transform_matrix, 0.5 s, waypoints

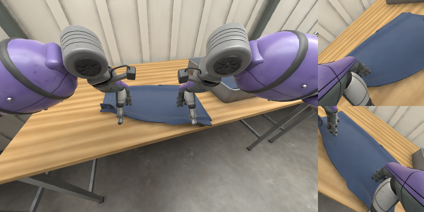R 455 -147 876, -23 -2 -97, 97 7 -23, 96, tips 15 -12 123, 21 106 124, 4 107 125, -13 107 122. L 497 69 873, -21 3 -98, -97 13 21, 96, tips 15 12 123, 21 -105 124, 4 -107 125, -13 -107 122. Base. Head -9 43. Camera 210 -12 1151, 72 -11 -68, -15 -99 0
right matrix: -0.068 0.971 -0.230 0.455 0.998 0.066 -0.018 -0.147 -0.002 -0.230 -0.973 0.876; gripper: 0.096; thumb: 0.015 -0.012 0.123; index: 0.021 0.106 0.124; middle: 0.004 0.107 0.125; ring: -0.013 0.107 0.122
left matrix: -0.137 -0.968 -0.210 0.497 -0.991 0.134 0.029 0.069 0.000 0.212 -0.977 0.873; gripper: 0.096; thumb: 0.015 0.012 0.123; index: 0.021 -0.105 0.124; middle: 0.004 -0.107 0.125; ring: -0.013 -0.107 0.122
base: 0.000 0.000 0.000
head: -0.151 0.752

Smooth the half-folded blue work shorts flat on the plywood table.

right matrix: -0.069 0.985 -0.156 0.542 0.998 0.068 -0.011 -0.162 0.000 -0.156 -0.988 0.870; gripper: 0.095; thumb: 0.015 -0.012 0.124
left matrix: -0.089 -0.984 -0.154 0.572 -0.996 0.088 0.012 0.065 0.002 0.154 -0.988 0.869; thumb: 0.015 0.013 0.123; index: 0.021 -0.106 0.124; middle: 0.004 -0.106 0.125
head: -0.154 0.752
